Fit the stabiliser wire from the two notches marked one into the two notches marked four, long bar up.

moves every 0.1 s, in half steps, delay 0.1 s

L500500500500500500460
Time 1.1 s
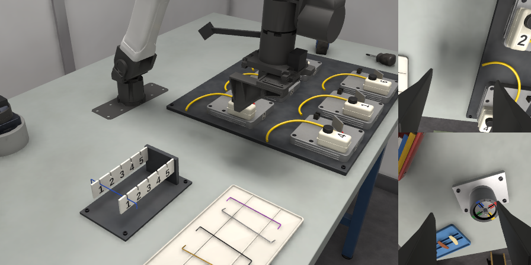C532 R428591307499600502565500576075 L524592421499600501565500576075

L487494491498500498460
L466484477494498497460
L438474461489496495476
L415466445487496493500
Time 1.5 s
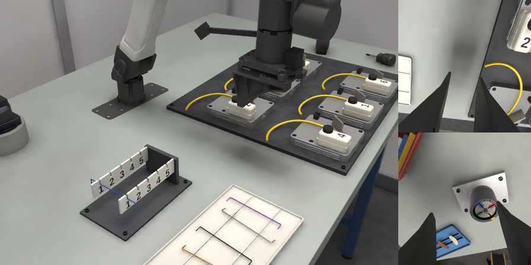C532 R428591308499600502565500576075 L521590418500600499565501576026

L402466435487496491500
L399470429487496489500
L399478425487494489500
L397482423487494491500
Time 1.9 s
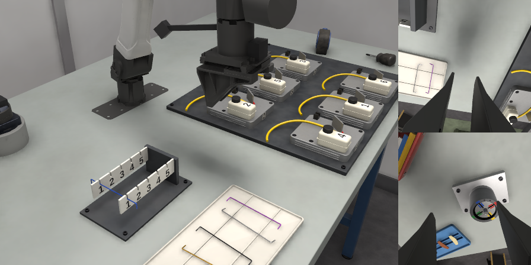C532 R428591307499600502565500576075 L505585407505600491563503578026

L395488423487494491500
L391492424487496491500
L391502426489496491500
L391514426489496491500
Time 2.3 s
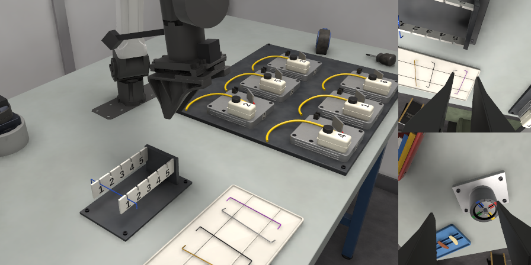C532 R428591307499600502565500576075 L485584392511598484561506579026

L393526425489496491500
L394538421491496493500
L407552432
L425568451
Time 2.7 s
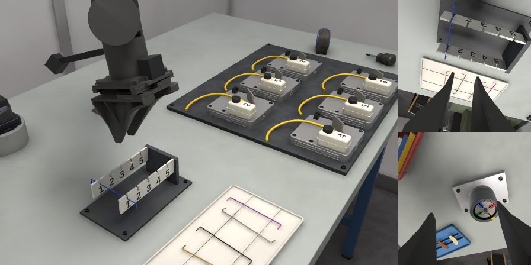C532 R428591308499600502565500576075 L467589379516596479559508580026

L449566470
L470554485
L487536493
hold
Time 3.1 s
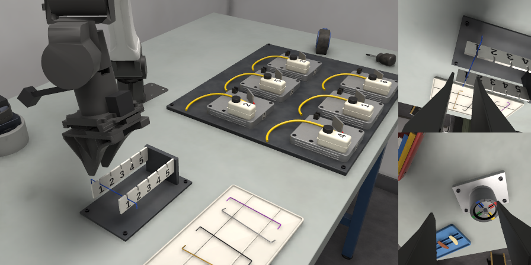C532 R428591307499600502565500576075 L461597376516596478559508580026

hold
hold
L510518499502502500500
L520530498502506502500
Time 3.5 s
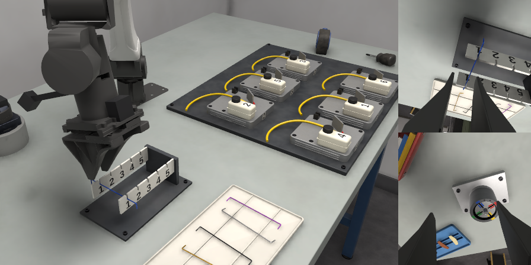C532 R428591308499600502565500576075 L462599375516596478559509580026

L524538498502508502500
L526540498500508502500
L522538498
L514534499
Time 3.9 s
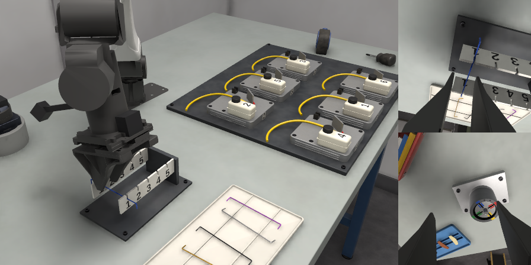C532 R428591308499600502565500576075 L465605375514596477563509577026

L506528499
L502522500
hold
hold
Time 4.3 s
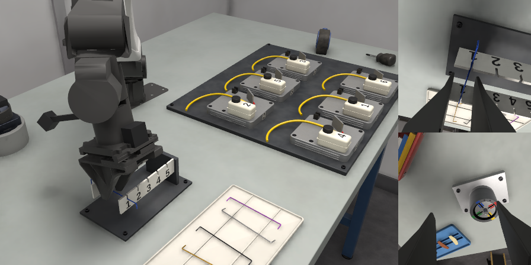C532 R428591307499600502565500576075 L466608375514596477563509577026

hold
L502506500502502500474
hold
hold
hold
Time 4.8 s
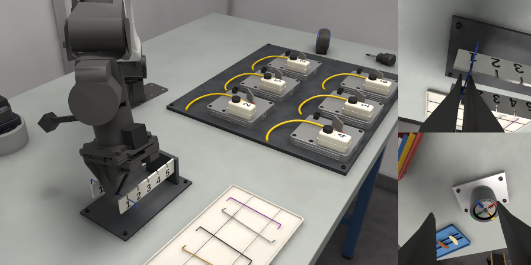C532 R428591307499600502565500576075 L466608375514596478564508577001

L502500498
L502488500498500502500
L502476500496498502500
L502464500
L504458504
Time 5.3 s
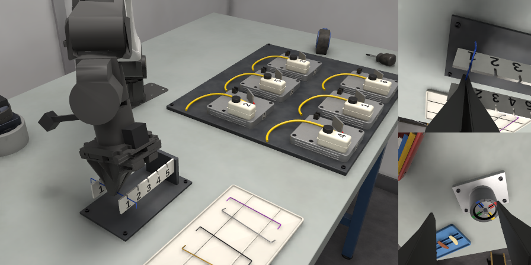C532 R428591307499600502565500576075 L466607375514596478563509577000

L512462519500500500500
L523472536
L539482553
L548494566498500500500
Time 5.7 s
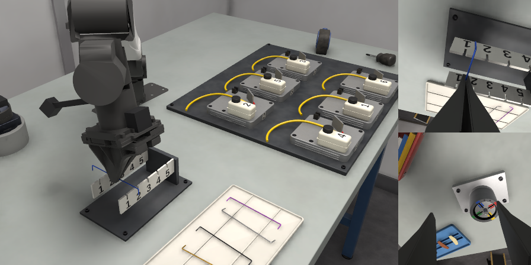C532 R428591307499600502565500576075 L468602377514596477563510577000

L546506562
L537514551
L523514530
L512512517
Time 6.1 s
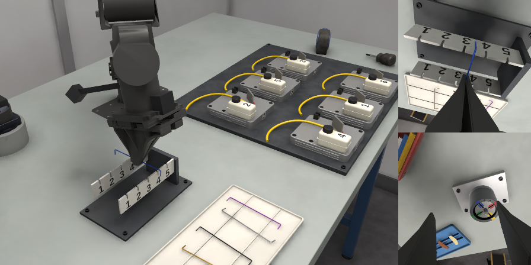C532 R428591308499600502565500576075 L475602387514596477563510577000

hold
hold
hold
L500506502500502498500
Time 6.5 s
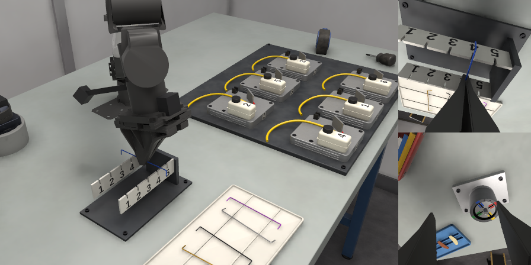C532 R428591308499600502565500576075 L477604389514596477563510577000

L498514502502502498500
L500520502502502498500
L498520500
L498524500
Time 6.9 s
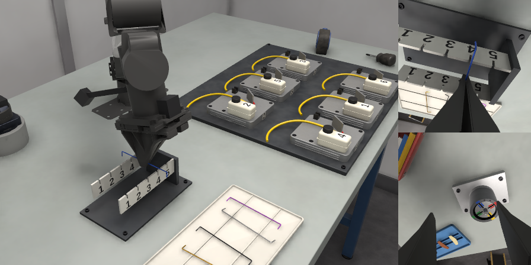C532 R428591308499600502565500576075 L477605390515596477563509577000

L498524502
L498524504
L498520504
L500514502
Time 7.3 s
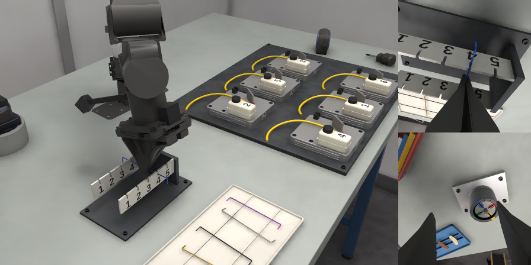C532 R428591308499600502565500576075 L477608389515596477563509577000

hold
hold
L500514502502500500526
hold
L498514504
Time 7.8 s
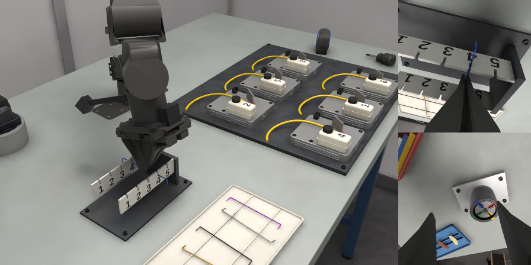C532 R428591307499600502565500576075 L477608389515596476563509577012

hold
L496496502
L498466498500500500500
L492432505498498500500
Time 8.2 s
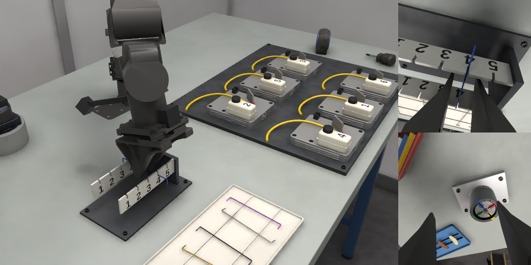C532 R428591307499600502565500576075 L476609390514596477564509577027

L481402514
L470394521
L464406523
L468434521
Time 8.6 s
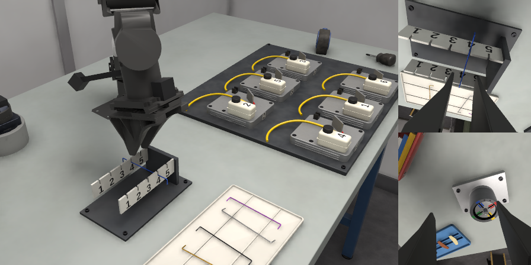C532 R428591307499600502565500576075 L474596392514596477563509577027

L481462516
hold
hold
hold
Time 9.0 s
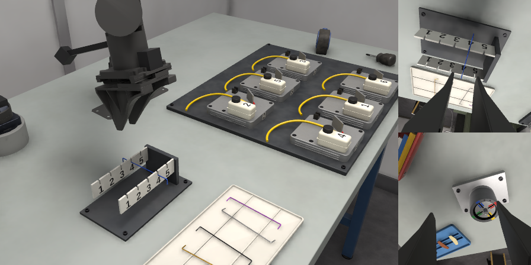C532 R428591307499600502565500576075 L470588395514596477563509577027

L498494498498500498500
hold
hold
hold
hold
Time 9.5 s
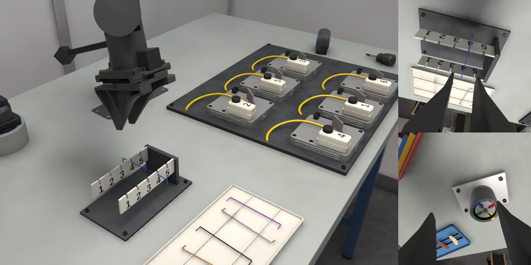C532 R428591307499600502565500576075 L470588395514596477563509577027

hold
hold
hold
hold
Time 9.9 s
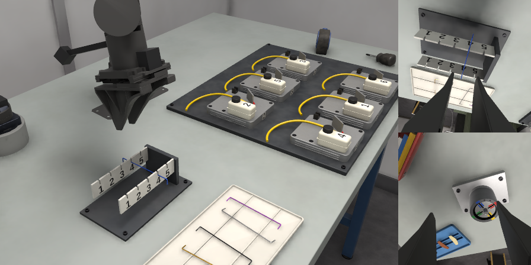C532 R428591307499600502565500576075 L470588395514596477563509577027

hold
hold
hold
hold
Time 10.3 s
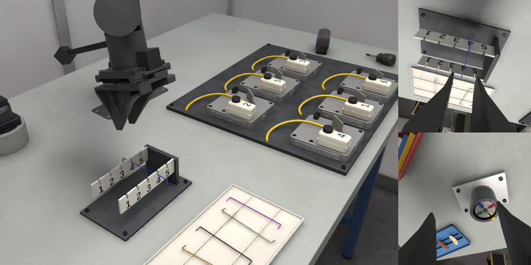C532 R428591307499600502565500576075 L470588395514596477563509577027

done
